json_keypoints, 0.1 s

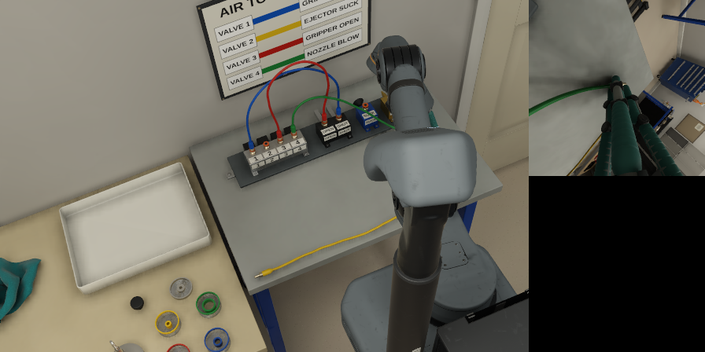R 514 -261 20, -49 -31 -82, 12 -95 29, 16. Base. Camera -339 367 1403, 57 -11 -81, -35 -93 -13
{"arm": {"points": [572.1, -224.1, 117.7, 511.5, -244.0, 14.5, 515.6, -277.8, 24.7]}, "base": [0.0, 0.0, 0.000]}

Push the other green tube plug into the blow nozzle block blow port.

{"arm": {"points": [575.5, -223.1, 143.4, 517.8, -246.6, 40.0, 520.6, -271.1, 47.2]}, "base": [0.0, 0.1, 0.000]}
